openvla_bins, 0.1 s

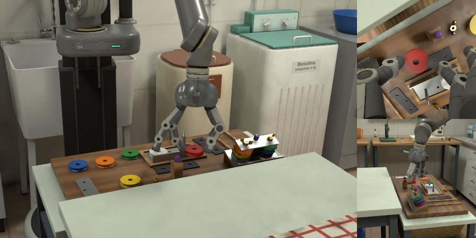R 42 68 1270, -4 98 17, -99 -6 9, 45, tips 0 -36 176, 30 98 175, 0 32 177, -30 102 173. Camera 1439, 3 -93 -37

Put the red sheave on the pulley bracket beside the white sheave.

125 113 140 128 134 131 51 128 128 128 128 128 128 128 128 128 128 128 128
